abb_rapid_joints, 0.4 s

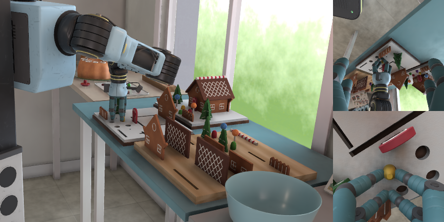R joints 66 20 -84 90 -112 88 39, 450 -31 859, 0 -1 -100, -87 -50 0, 12, tips 19 -12 131, 19 16 131, -19 6 131, -19 -5 131. L joints 116 83 -111 124 -66 66 51, 414 220 1057, 15 -51 -85, 97 25 2, 112, tips 19 66 131, 19 -66 131, -19 -66 131, -19 66 131. Torso joints 720. Base. Camera -769 -978 1352, 82 49 -29, 53 -85 6
T_ROB_R: MoveAbsJ [66.5,20.4,-84.3,90.3,-112.3,87.8,39.4], vmax, fine, tool0;
T_ROB_R: g_MoveTo 12.0;
T_ROB_R: Set_thumb [18.6,-12.4,130.5];
T_ROB_R: Set_index [18.6,15.9,130.6];
T_ROB_R: Set_middle [-18.6,5.6,131.1];
T_ROB_R: Set_ring [-18.6,-5.4,131.2];
T_ROB_L: MoveAbsJ [116.3,83.3,-110.6,123.8,-66.1,66.2,50.9], vmax, fine, tool0;
T_ROB_L: g_MoveTo 111.7;
T_ROB_L: Set_thumb [18.6,66.1,131.0];
T_ROB_L: Set_index [18.6,-66.1,131.0];
T_ROB_L: Set_middle [-18.6,-66.1,131.0];
T_ROB_L: Set_ring [-18.6,66.1,131.0];
Set_torso [720.5];
Set_base [0.0,0.0,0.0];

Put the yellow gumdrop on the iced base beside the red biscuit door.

T_ROB_R: MoveAbsJ [66.3,20.4,-84.4,90.2,-112.6,87.5,39.4], vmax, fine, tool0;
T_ROB_R: g_MoveTo 0.0;
T_ROB_R: Set_thumb [18.6,-8.3,129.0];
T_ROB_R: Set_index [18.6,7.9,127.6];
T_ROB_R: Set_middle [-18.6,-2.8,127.6];
T_ROB_R: Set_ring [-18.6,3.2,127.6];
Set_base [0.1,0.1,0.0];
